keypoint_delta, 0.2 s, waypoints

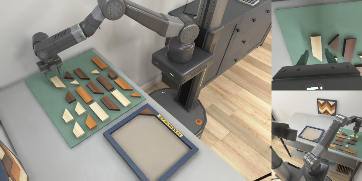R -431 797 809, 0 100 0, 76 0 65, 56. Base. Camera 855, 0 74 67, 100 0 0

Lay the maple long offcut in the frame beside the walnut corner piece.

R500520499501501500501501500 B500500500
